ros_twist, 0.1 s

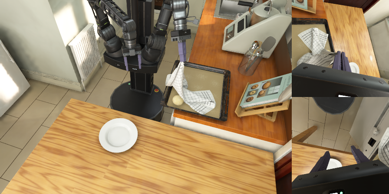R 359 128 259, 21 14 -97, -50 87 2, 72. L 428 435 457, 48 30 -82, 83 -45 33, 2. Camera 1251 499 1112, -61 -20 -77, -31 95 0

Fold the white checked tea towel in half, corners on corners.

right_twist: {linear: {x: -0.054, y: 0.117, z: -0.023}, angular: {x: 0.11, y: -0.30, z: 0.64}}
right_gripper: {position: 0.064}
left_twist: {linear: {x: 0.011, y: 0.090, z: -0.050}, angular: {x: 0.05, y: 0.13, z: 0.07}}
left_gripper: {position: 0.004}
